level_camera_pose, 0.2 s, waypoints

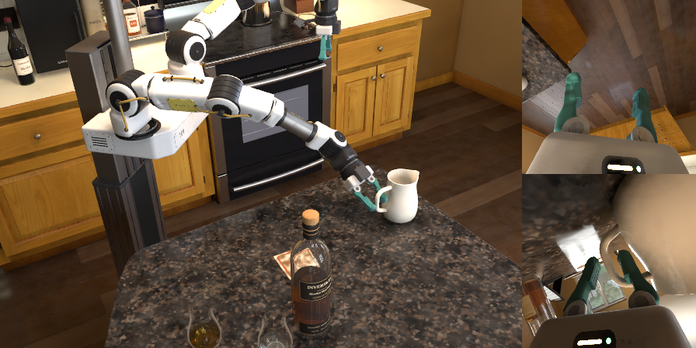R 258 816 1110, 55 57 -61, 82 -22 52, 24. L 173 583 1609, 0 100 0, 30 0 95, 72. Camera 890, -3 54 84, 100 5 0
R565704527555557439582478552024 L543646652500600500530500595072

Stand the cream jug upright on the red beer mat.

R564704527555557439582478552002
